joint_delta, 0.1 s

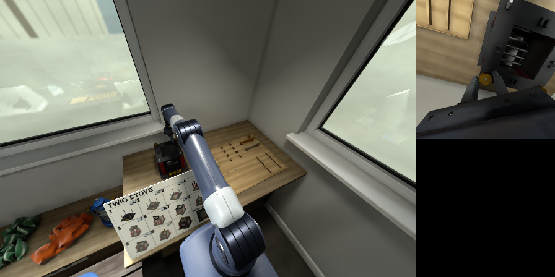R joints -2 74 24 0 81 -30, 732 27 161, 0 0 -100, -53 85 0, 33. Torso joints 583. Base. Camera 17 118 813, 66 -31 -69, -43 -90 0

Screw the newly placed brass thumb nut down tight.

R500499503501498226500 B500500500
